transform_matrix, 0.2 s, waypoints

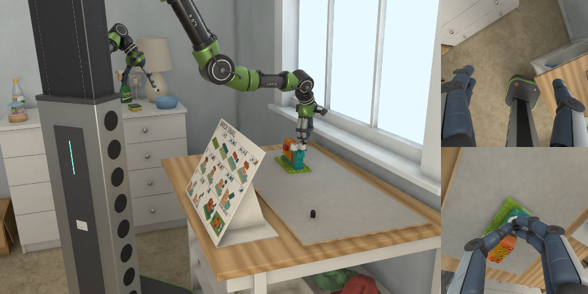R 494 -559 141, -13 2 -99, -98 17 13, 3, tips 0 -11 145, 12 11 146, -12 8 145. L 475 220 331, 19 10 -98, 19 -98 -6, 126, tips 0 75 145, 12 -74 147, -12 -74 147. Base. Camera -1098 -1011 634, 84 44 -30, 45 -89 -4
right matrix: -0.170 -0.977 -0.131 0.494 -0.985 0.169 0.016 -0.559 0.006 0.132 -0.991 0.141; gripper: 0.003; thumb: 0.000 -0.011 0.145; index: 0.012 0.011 0.146; middle: -0.012 0.008 0.145
left matrix: 0.964 0.189 0.187 0.475 0.174 -0.980 0.096 0.220 0.202 -0.060 -0.978 0.331; gripper: 0.126; thumb: 0.000 0.075 0.145; index: 0.012 -0.074 0.147; middle: -0.012 -0.074 0.147
base: 0.000 0.000 0.000

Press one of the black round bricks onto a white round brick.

right matrix: -0.321 -0.938 -0.128 0.494 -0.947 0.319 0.038 -0.558 0.006 0.134 -0.991 0.138; gripper: 0.000; thumb: 0.000 -0.001 0.141; index: 0.012 -0.002 0.140; middle: -0.012 0.004 0.144
left matrix: 0.964 0.189 0.186 0.475 0.174 -0.980 0.096 0.220 0.201 -0.060 -0.978 0.331
